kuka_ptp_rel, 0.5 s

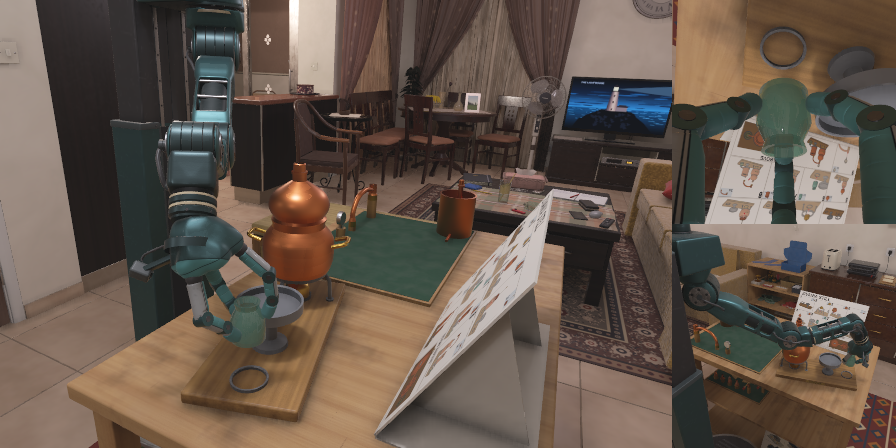R joints 52 52 54 -1 -73 -136, 510 -433 124, 37 22 -90, -8 98 21, 43, tips 0 -30 152, 26 15 153, -26 15 152. Torso joints 595. Base. Camera 859 -862 453, -42 84 -33, 89 46 4

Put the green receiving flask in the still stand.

PTP_REL {A1 -0.16, A2 0.01, A3 -8.64, A4 -0.63, A5 7.99, A6 -0.30}
GRIP(28.3)
SET_middle({middle_x 0.2, middle_y -0.1, middle_z 0.0})
